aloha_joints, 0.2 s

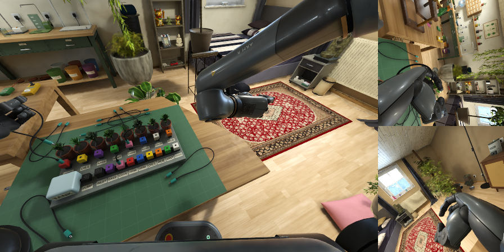R joints 141 45 -134 117 -98 101 38, 501 -245 264, 83 -43 -35, -47 -88 -1, 5, tips 17 31 107, 25 62 109, 6 44 75, -13 40 66. L joints 62 145 -89 121 -107 -16 -20, 470 492 297, 88 -43 18, -46 -71 54, 5, tips 17 -31 108, 25 -62 109, 6 -44 75, -13 -40 66. Torso joints 512. Base. Head -1 47. Camera 129 -2 526, 68 -2 -74, -3 -100 0
[1.083, 2.529, -1.549, 2.119, -1.873, -0.282, -0.347, 0.05, 0.017, -0.031, 0.108, 0.025, -0.062, 0.109, 0.006, -0.044, 0.075, -0.013, -0.040, 0.066, 2.463, 0.788, -2.333, 2.041, -1.702, 1.755, 0.669, 0.06, 0.017, 0.031, 0.107, 0.025, 0.062, 0.109, 0.006, 0.044, 0.075, -0.013, 0.040, 0.066, 0.512, 0.000, 0.000, 0.000, -0.026, 0.828]

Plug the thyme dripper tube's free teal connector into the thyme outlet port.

[1.143, 2.522, -1.629, 2.068, -1.611, -0.089, -0.249, 0.05, 0.017, -0.031, 0.108, 0.025, -0.062, 0.110, 0.006, -0.044, 0.075, -0.013, -0.040, 0.066, 2.460, 0.786, -2.333, 2.042, -1.702, 1.755, 0.672, 0.06, 0.017, 0.031, 0.107, 0.025, 0.062, 0.109, 0.006, 0.044, 0.075, -0.013, 0.040, 0.066, 0.513, 0.000, 0.000, 0.000, -0.026, 0.828]
